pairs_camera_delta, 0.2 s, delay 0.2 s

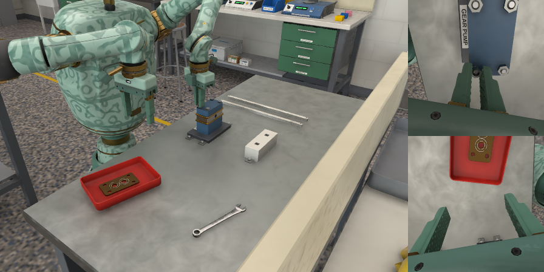R -180 -58 908, 0 86 51, -83 -29 48, 74. L -16 -119 1169, 0 85 52, 64 40 -66, 12. Base. Camera 629, 0 -86 -51

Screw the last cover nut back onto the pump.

R: position x=+0 y=+0 z=+0 | L: position x=+0 y=+1 z=+1 rotation rx=+0.0 ry=+44.7 rz=+27.4 grip=-12 | base forward=+0 left=+0 turn_left=+0.0
